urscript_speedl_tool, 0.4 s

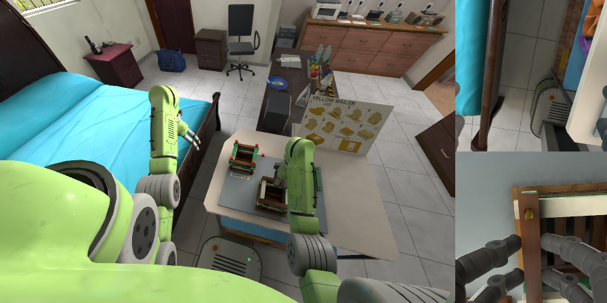R 247 673 309, 0 100 0, -27 0 -96, 15, tips 18 -15 146, 18 16 146, -18 17 146, -18 -14 146. L -213 563 443, 0 100 0, 100 0 -9, 126, tips 18 74 147, 18 -74 147, -18 -74 147, -18 74 147. Base. Camera 777, 0 81 58, 100 0 0

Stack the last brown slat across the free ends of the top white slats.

speedl(in_tool([-0.001, -0.001, -0.025, 0.00, 0.00, 0.02]), a=5) # right
rq_move(203) # right
set_thumb([0.000, -0.014, 0.001]) # right
set_index([0.000, 0.014, 0.000]) # right
set_middle([0.000, 0.014, 0.000]) # right
set_ring([0.000, -0.019, 0.000]) # right
speedl(in_tool([0.001, 0.000, 0.000, 0.00, 0.00, 0.00]), a=5) # left
rq_move(0) # left
set_thumb([0.000, 0.000, 0.000]) # left
set_index([0.000, 0.000, 0.000]) # left
set_middle([0.000, 0.000, 0.000]) # left
set_ring([0.000, 0.000, 0.000]) # left
set_base([0.000, 0.000, 0.000])
